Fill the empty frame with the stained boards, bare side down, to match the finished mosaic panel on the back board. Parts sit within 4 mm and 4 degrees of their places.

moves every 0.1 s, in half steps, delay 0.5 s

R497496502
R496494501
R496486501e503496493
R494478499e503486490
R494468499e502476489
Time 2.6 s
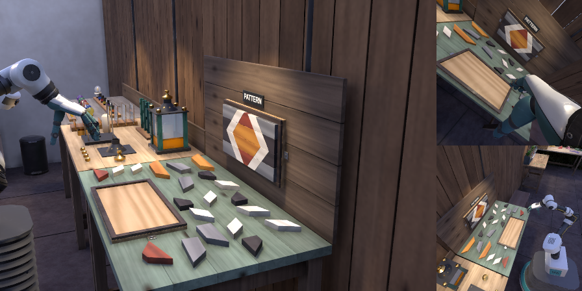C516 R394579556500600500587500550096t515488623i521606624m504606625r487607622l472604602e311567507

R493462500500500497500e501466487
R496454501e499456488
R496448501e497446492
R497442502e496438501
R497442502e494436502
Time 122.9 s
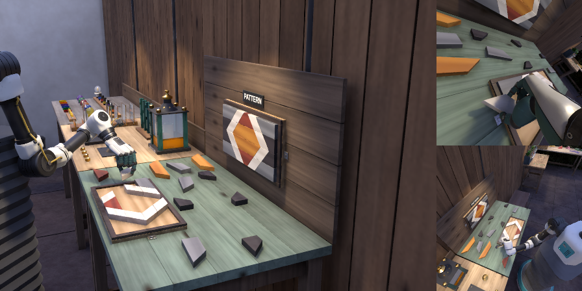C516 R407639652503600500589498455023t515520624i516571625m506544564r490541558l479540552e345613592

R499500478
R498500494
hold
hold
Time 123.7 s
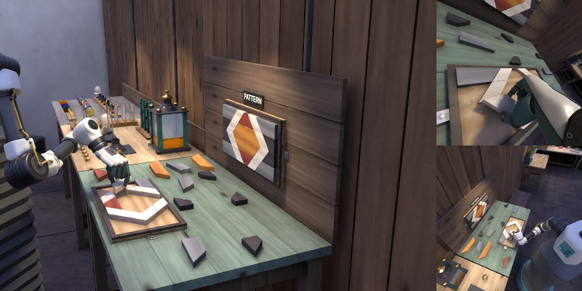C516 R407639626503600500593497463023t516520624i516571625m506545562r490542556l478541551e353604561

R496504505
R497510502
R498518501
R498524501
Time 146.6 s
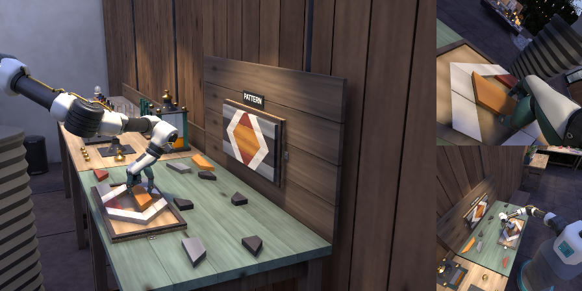C516 R429641603498600498409497459030t515514624i514573625m507545563r490542556l478542551e398566566

R497504502
hold
hold
R498496501502502499500
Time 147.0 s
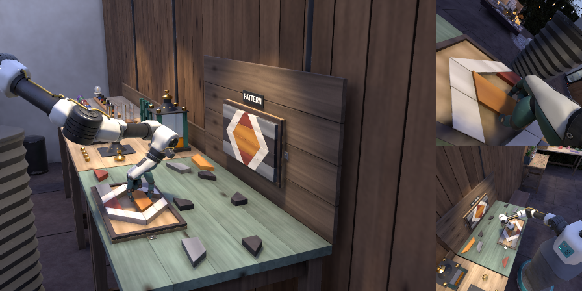C516 R429646603498600498409497459030t514514624i516573626m507545563r490543556l478542551e395572568

R497496502502506499500
R497498502
R497502502
Rt502523495
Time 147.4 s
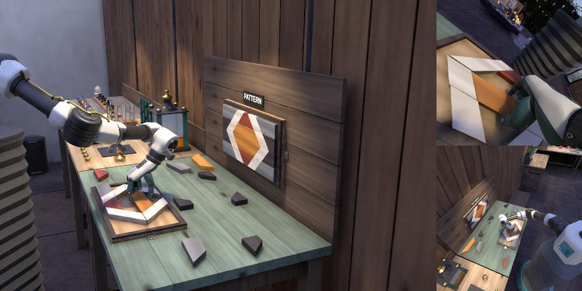C516 R429646603498600498409497459030t514514624i516573626m507545563r490543556l478542551e395573569

hold
hold
R498500501t502518497i501484496
R498498501t500506500i500494499
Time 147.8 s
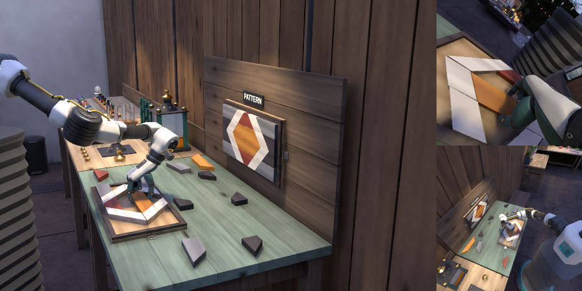C516 R429646603499600498408498462029t514514624i516573626m507545563r490543556l478542551e395572568

Rt500499500i500501500
R497496502t500497500i500503500
R497484502500502500500t500495500i500504500
R499472506500506500500t501490500i500512500m500499505r500499502l500498503
R505464511499516498500t501495500i500510500m500499506r500498506
R510468517500528500500t501499500i499506500m500500506r500499504l501498506
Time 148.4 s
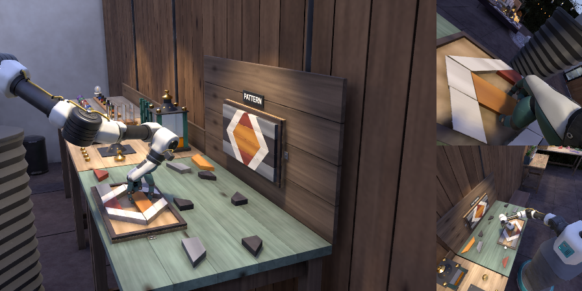C516 R429646603498600498408498462031t514513624i516574625m507545563r490543556l478542551e395572568

R517478527500544500500m500500506l500500504
R523488535500556500500m500500505r500500502l500500502
R528496542502566499500t500501500l500500502
R529498543502568499500m500500502r500500502
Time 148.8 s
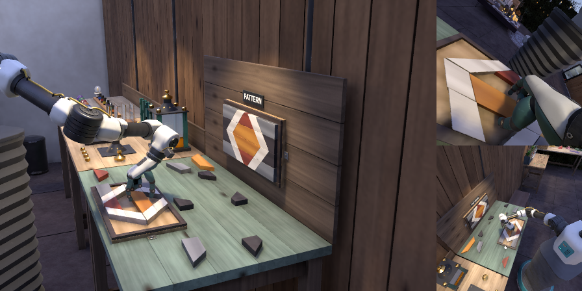C516 R430643605499600498406498466044t515506624i516585626m507544567r490542559l478540553e397569567

R529496543500570500500r500500502
R527496545500570500500r500500502l501500501
R527496545502570499500r500500502
R528496542500568497500l500500501
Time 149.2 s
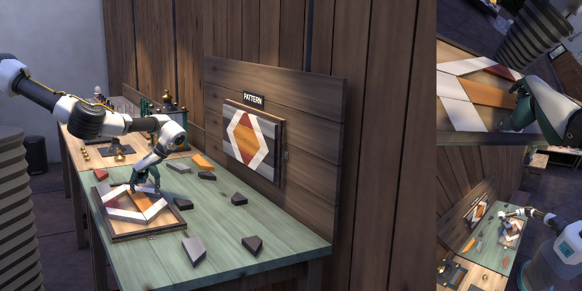C516 R434640611498600499400498501043t515507624i515586626m507544573r490541562l478540557e399568571

R529496541500570497500r500499501l500499501
R529496543502570499500r500499501
R529496543502568499500
R529494543502568499500
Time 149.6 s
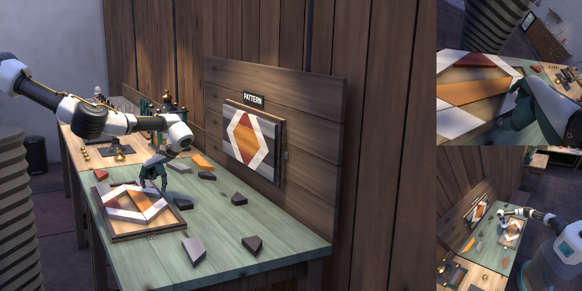C516 R441640620498600500412498547042t515508624i515586626m507544574r490541564l479540559e400568574

R528496542500570497500
R526496543500570497500
R527496545502570499500
R527498545502570499500
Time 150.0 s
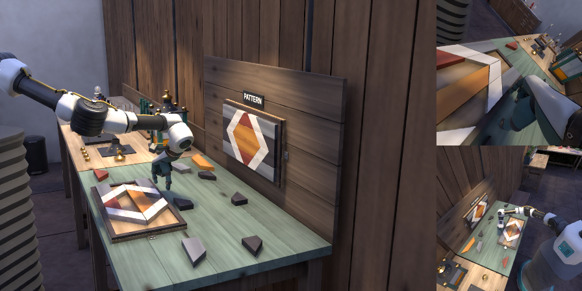C516 R447640628498600501443498582042t515508624i515586626m507544574r490540566l479539560e400565571

R527498545499570498500
R527498545499570498500
R528496546500570497500
R527498545500570497500
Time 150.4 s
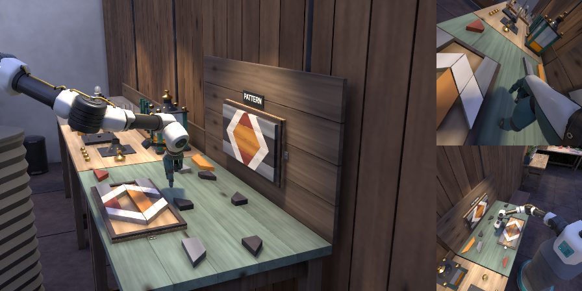C516 R453640637499600502488498599042t515508624i515586626m507544574r490540566l479539560e400563567

R527496547500570497500
R528496546500570497500
R528496546499570496500
R527498545498570497500
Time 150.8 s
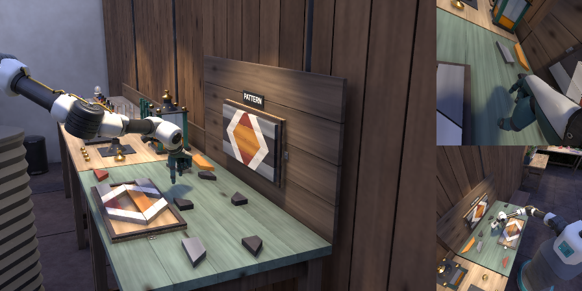C516 R459640645500600502535498594042t515508624i515586626m507544574r490540566l479539560e397570568

R525498541498566497500
R521498536499558498500
R515498528497544500500
R510496520497530500500
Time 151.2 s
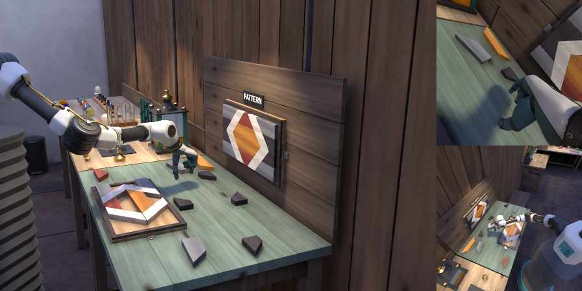C516 R466640654501600503574497567042t515508624i515586626m507544574r490540566l479539560e390584579

hold
R498496501499506498500
hold
hold
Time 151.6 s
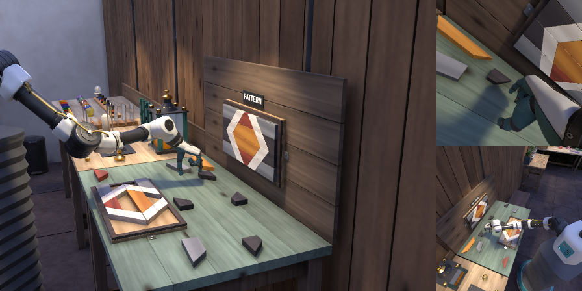C516 R471640661502600502594498533042t515508624i515586626m507544574r490540566l479539560e385590598

hold
B500497502
B500489509
B500478518
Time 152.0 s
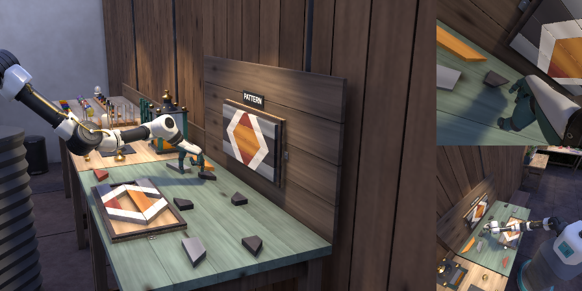C516 R471640663502600501596498527042t515508624i515586626m507544574r490540566l479539560e385591603

B500468526
B500462530
B501462530
B501466527
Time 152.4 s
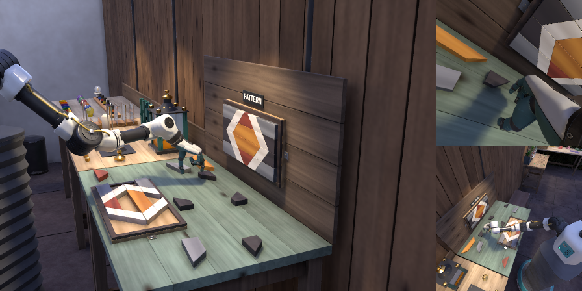C516 R472640664503600501596497528042t515508624i515586626m507544574r490540566l479539560e386591603

R492492503 B500476520
B500487511
hold
hold
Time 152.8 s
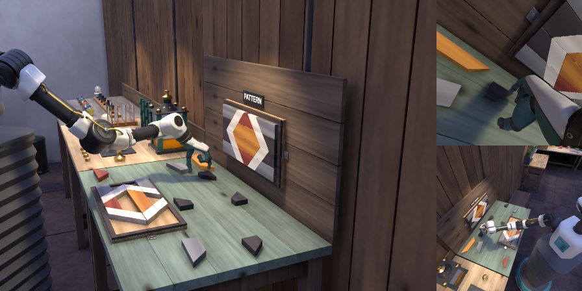C516 R482641674502600501593498536042t515508624i515586626m507544574r490540566l479539560e400590607

hold
hold
hold
hold
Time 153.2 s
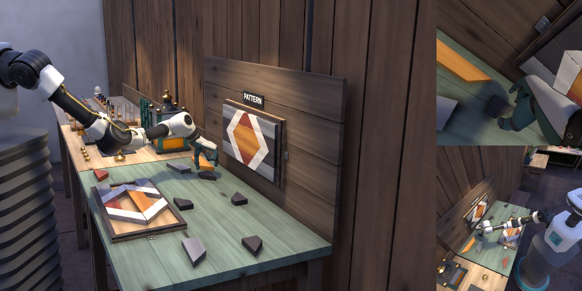C516 R485640679502600501592498539042t515508624i515586626m507544574r490540566l479539560e406591608

hold
R494494499
hold
hold
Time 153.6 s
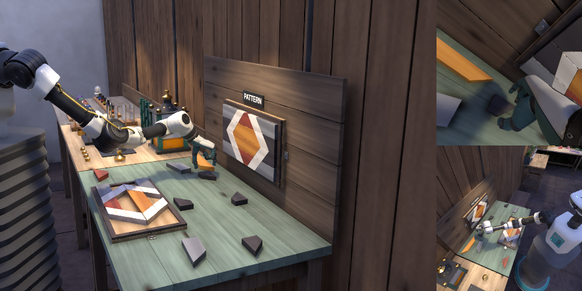C516 R484640679502600501592497539042t515508624i515586626m507544574r490540566l479539560e406591609

R497502500t500501500
R498528501t500505500i500496500
R498552504
R497548502t500505500i500496500
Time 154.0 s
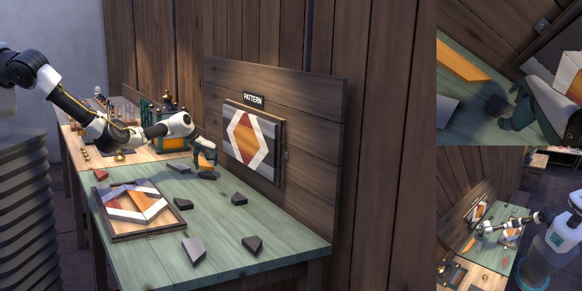C516 R484640679502600501592498539042t515508624i515586626m507544574r490540566l479539560e406591608

R496522501t500504500i500495500
hold
Rt500503500i500495500
Rt500504500i500495500
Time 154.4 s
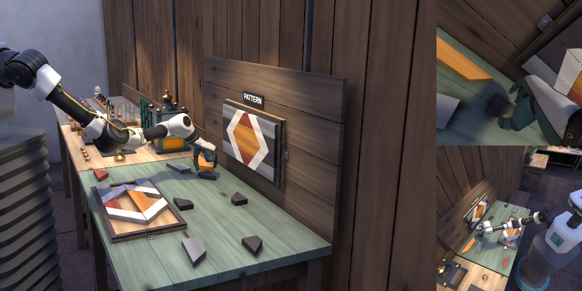C516 R485646679502600501592498539037t515511624i515583626m507544574r490540566l479539560e405591611

R497496500i500498500
Rt500504500i500495499
Rt501512499i501487498m500500497r500500498l500501498
R497488500t502520496i503479495r500500497l501500497
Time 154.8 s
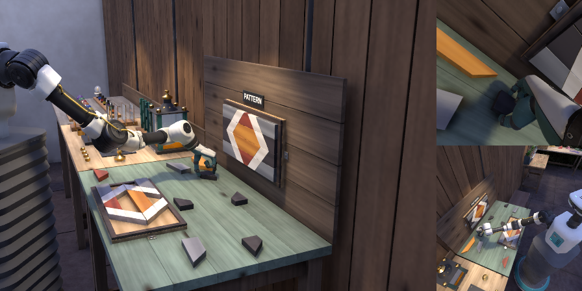C516 R484649680502600501592498539031t515515624i515578626m507544574r490540566l479539560e404592612

R497478500t502521495i503479495m500500497l501501497
R498464497t502523495i503478495m500500497r500500497l501501497
R496456498i502478495m500500497r500500497
R492450496m500500497r500500497l500500498
R481454491m500500497r500500497l500500498
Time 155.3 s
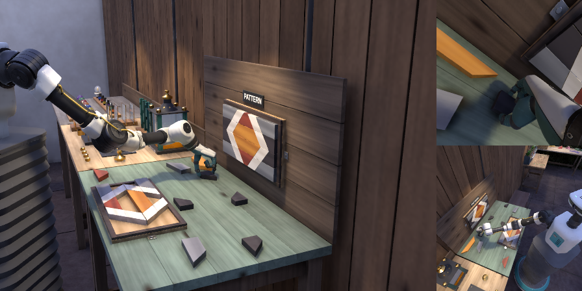C516 R484649680502600501592498539029t515516624i515575625m507544572r490540564l479539558e404592612

R464470481
R447486474m500500497r500501497l500501498
R422496463
R403496454
